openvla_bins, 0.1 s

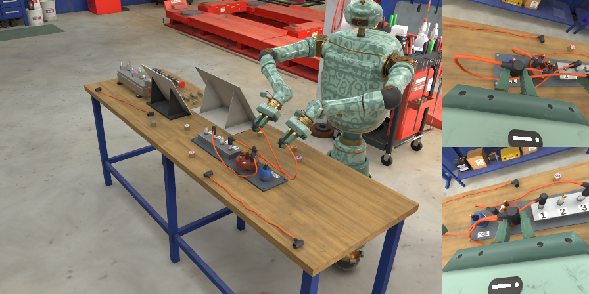R 161 -89 1957, -63 77 -11, -60 -39 70, 21. L 264 -13 1818, -70 71 6, -43 -49 75, 21. Base. Camera 1038, 0 -88 -48

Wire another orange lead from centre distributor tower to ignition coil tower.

128 135 131 127 127 130 1 128 136 132 125 131 128 0 128 128 128
